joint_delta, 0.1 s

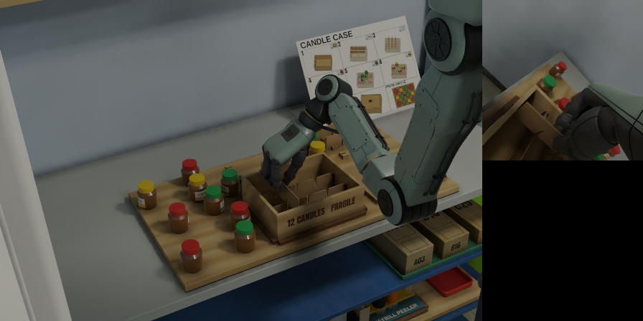R joints 23 11 100 42 -103 -88, 548 -49 941, 18 0 -98, 26 97 5, 0, tips 19 48 148, 30 65 150, 7 65 149, -13 51 68. Torso joints 754. Base. Camera -394 895 1860, 64 -55 -54, -68 -74 -5

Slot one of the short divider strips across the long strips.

R500494482496517483500t501514495i498492497m500492496r500500500 B500500500
